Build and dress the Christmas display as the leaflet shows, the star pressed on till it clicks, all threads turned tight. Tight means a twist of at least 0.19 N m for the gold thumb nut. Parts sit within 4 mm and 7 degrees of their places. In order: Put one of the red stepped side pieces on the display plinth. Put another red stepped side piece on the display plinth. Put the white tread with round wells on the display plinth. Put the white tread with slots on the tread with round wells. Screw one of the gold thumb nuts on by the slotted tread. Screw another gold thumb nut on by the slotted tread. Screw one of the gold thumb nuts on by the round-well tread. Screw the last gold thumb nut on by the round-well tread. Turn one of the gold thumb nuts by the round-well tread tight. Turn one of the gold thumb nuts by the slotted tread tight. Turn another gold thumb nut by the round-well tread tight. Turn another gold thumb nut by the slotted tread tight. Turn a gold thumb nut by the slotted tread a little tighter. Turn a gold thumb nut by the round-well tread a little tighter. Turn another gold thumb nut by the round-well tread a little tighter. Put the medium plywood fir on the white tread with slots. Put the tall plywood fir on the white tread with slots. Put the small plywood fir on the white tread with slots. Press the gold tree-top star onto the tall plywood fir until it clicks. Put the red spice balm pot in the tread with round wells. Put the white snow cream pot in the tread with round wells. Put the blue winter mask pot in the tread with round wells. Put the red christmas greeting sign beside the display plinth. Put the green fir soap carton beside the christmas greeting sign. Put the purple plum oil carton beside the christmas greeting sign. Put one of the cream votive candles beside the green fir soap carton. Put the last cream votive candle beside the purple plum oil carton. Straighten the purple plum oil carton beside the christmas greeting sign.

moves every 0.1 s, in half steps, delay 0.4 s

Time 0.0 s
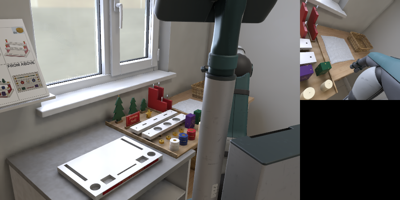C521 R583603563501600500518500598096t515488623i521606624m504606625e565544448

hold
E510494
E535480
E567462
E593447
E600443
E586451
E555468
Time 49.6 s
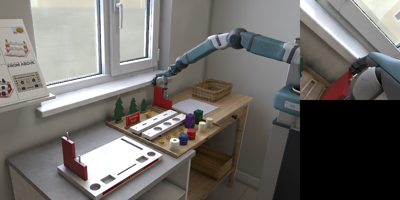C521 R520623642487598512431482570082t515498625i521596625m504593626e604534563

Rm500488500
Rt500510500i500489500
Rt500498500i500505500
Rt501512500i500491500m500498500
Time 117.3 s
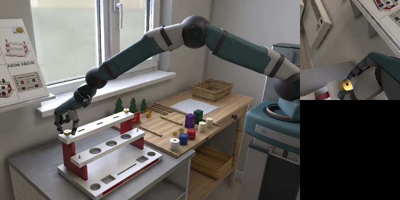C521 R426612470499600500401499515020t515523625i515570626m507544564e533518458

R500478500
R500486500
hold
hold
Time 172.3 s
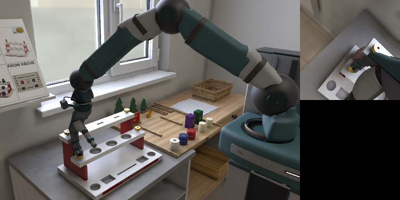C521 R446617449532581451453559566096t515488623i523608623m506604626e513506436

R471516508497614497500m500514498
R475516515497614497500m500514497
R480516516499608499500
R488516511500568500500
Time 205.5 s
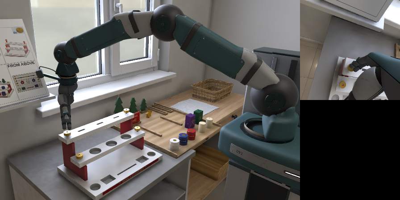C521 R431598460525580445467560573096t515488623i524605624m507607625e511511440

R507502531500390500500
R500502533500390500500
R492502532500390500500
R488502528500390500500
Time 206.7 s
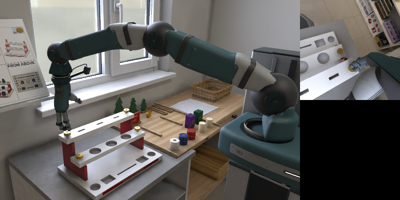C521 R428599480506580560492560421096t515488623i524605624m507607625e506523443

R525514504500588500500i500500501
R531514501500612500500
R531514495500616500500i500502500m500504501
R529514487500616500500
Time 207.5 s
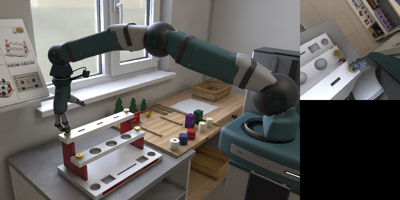C521 R433601478535580549452560436096t515488623i524604625m507604625e506523443

R502514470497614497500i500504498
R497514470497612497500m499508500
R491512473496612496500m499509499
R485514475496612496500i500502499m499510499
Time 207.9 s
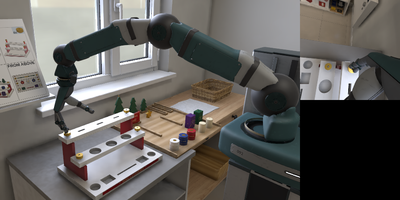C521 R437601469558581500419558502096t515488623i524605625m507604626e509516443

R482514478496612496500i500502500
R478514482496610496500m499511499
R475514488496610496500
R472514493496612496500m499511498
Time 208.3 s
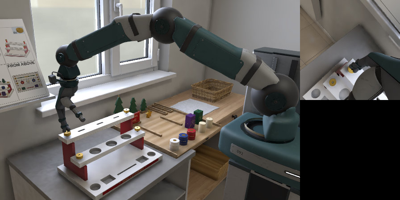C521 R434601463542581460439558554096t515488623i524604625m507603626e510513442

R470514500496612496500m499512498
R473516506497610497500
R476516512499612499500m499512498
R477516516499612499500
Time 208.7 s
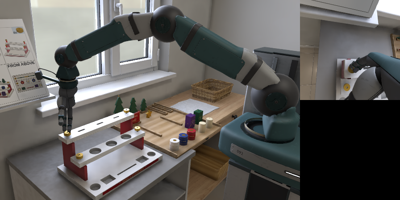C521 R426601460493580441506560580096t515488623i524606624m506604626e510512440

R480516519499606499500
R488516514500572500500
Rm499512498
hold
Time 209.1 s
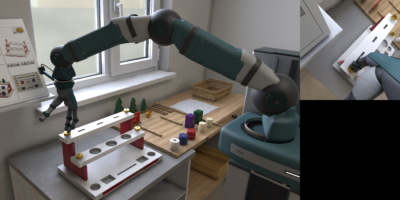C521 R419601463456580459558561555096t515488623i524606624m507605625e509514439

hold
Rm499513498
hold
hold
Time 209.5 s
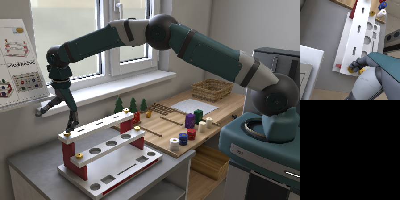C521 R417601466444580479575560527096t515488623i524606624m507605625e507518439

Rm498514498
hold
R497514497
R497500497
R499484496501500501500
R505482490501466501500
R512488481501422501500m500501500
R521498478501398501500m501491502
R523502481500392500500m502489502
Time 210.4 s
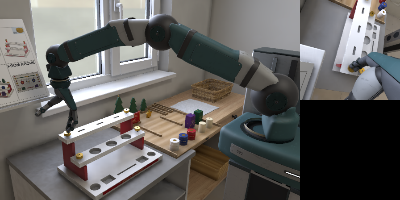C521 R417599466444580479575560528096t515488623i524606624m505615624e508517439

R527502485500392500500m501491501
R530500491500392500500
R531500498500392500500
R531502504500392500500
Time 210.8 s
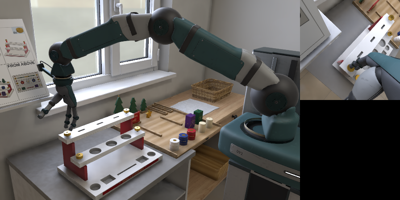C521 R421598460470580448540560569096t515488623i524606624m506611625e510513439

R529502511500392500500
R528502515500392500500
R525502521500392500500
R518502525500392500500
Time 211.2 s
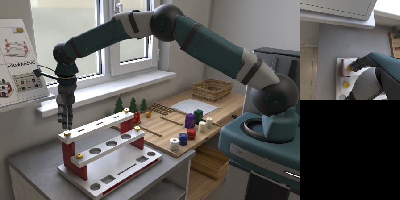C521 R429598459512580441484560578096t515488623i524606624m506607625e511511440

R512502527500392500500
R507502531500390500500
R500502533500390500500
R493502531500390500500
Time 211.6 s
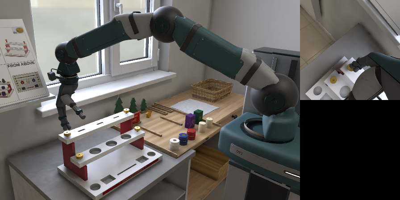C521 R436599465554580474428560535096t515488623i524606624m506607625e510513442

R488502528501390499500
R481500526500388500500
R477502522500388500500
R474502516500388500500
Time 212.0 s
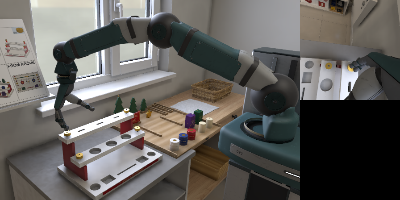C521 R437599473557580517423560478096t515488623i524606624m506607625e509517443

R470502509500386500500
R469502502500390500500
R477510499500426500500
R492522500
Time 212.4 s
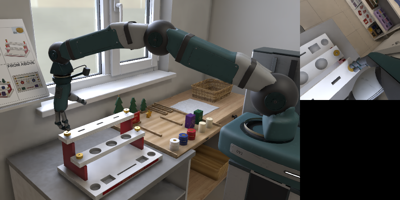C521 R431600480520580557473560425096t515488623i524606624m506607625e506523443

R508518500500532500500
R524514502500584500500
R530514500500610500500m500504500
R531514495500616500500
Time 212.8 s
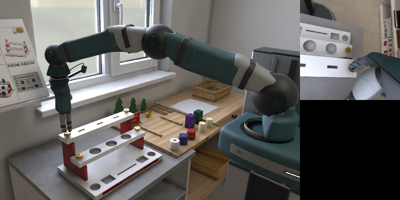C521 R425601480487580559516560422096t515488623i524606624m506605625e505524442

R530514488500616500500i500503499m500505500
R526514481500616500500
R521514478499616499500i500503499m501505500
R515514475499614499500m500506500
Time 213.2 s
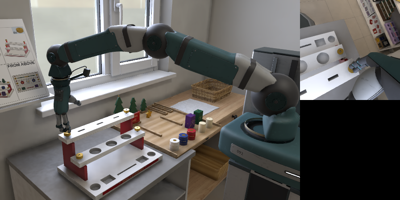C521 R431601479523580556469560427096t515488623i524604625m506604625e506524443

R509514472499614499500m500506500
R502514470497612497500i499504498m500507500
R497514470497612497500i499503498
R492514471497612497500i499502499m499508500
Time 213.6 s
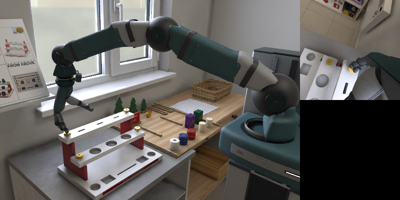C521 R437601473556581519423559475096t515488623i524604625m507604625e508519443

R487512474496612496500i499500500m499509500
R481512477496612496500i500497501m499510499
R476514484496610496500i500498501m499510499
R475514488496610496500i501500501m499511499
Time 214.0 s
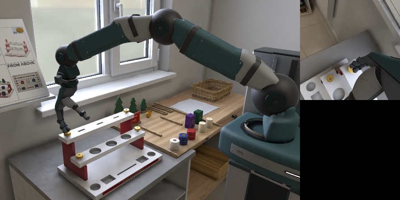C521 R436602465550582471429558540096t515488623i524606623m507603625e510514442

R472514493496610496500
R470514498497612497500i500501500m499512499
R472516505497612497500m500512498
R473516512497612497500m500512498
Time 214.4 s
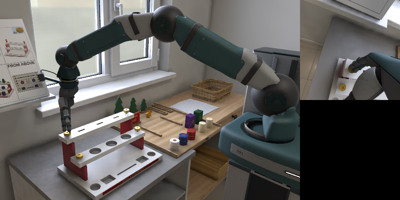C521 R429601460512581442480559578096t515488623i523604624m506604626e511512441

R475516518499612499500
R480516519500610500500m500512498
R487516515500576500500m500512498
R493518504
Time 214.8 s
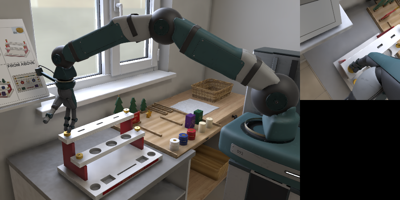C521 R420601462461580454550560562096t515488623i524606624m506605626e509515439

hold
hold
R496498498
R497482497501496504500m498510499
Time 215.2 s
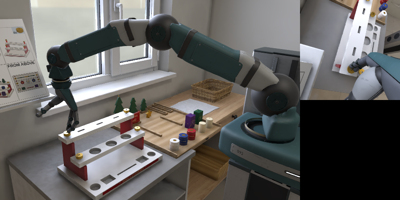C521 R417601466444580479575560527096t515488623i524606624m507607625e507518439

R503482486501458504500
R515490478501414501500m500497500
R521498478500394500500m501491501
R522500482500392500500m501491501
R527502485500392500500
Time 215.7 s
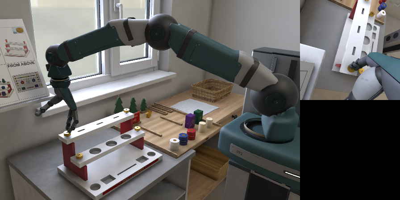C521 R417600466444580478575560529096t515488623i524606624m506615624e508517439

R533502491501392501500
R533502500501392501500
R531502507500392500500
R528502512501392499500
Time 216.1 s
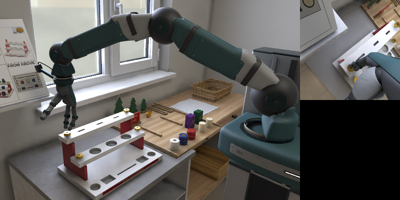C521 R422598460472580447537560571096t515488623i524606624m506609625e510513439

R526502516501392499500
R523502522501392499500
R518502525501392499500
R510502529500392500500
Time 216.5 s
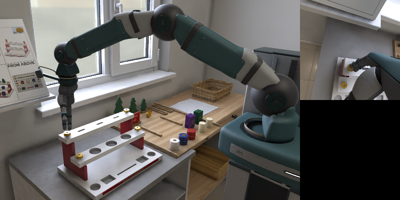C521 R431599460525580446465560572096t515488623i524606624m506607625e511511441

R506502530501392499500
R500500533501390499500
R492500532500388500500
R486502529501388499500
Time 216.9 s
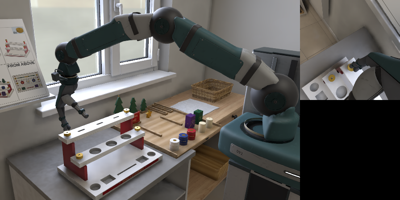C521 R437599465555580476426560532096t515488623i524606624m506607625e510513442

R479502525500388500500
R475502520500388500500
R473502515500388500500
R469502507500386500500
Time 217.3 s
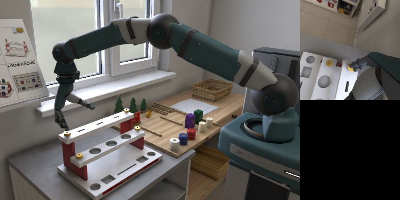C521 R437599474554580525427560467096t515488623i524606624m506607625e508518443

R469502502500394500500
R482512498500436500500
R496522498500486500500
R513516502500544500500
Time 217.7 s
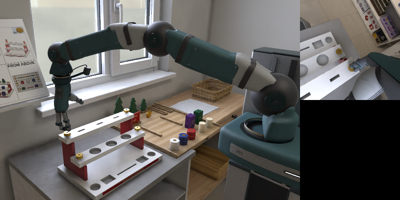C521 R430600480517580558477560424096t515488623i524606624m506607625e506523443

R525514504500590500500
R530514500500612500500
R531512493500616500500m500503501
R529512487500616500500i500503499m500503501
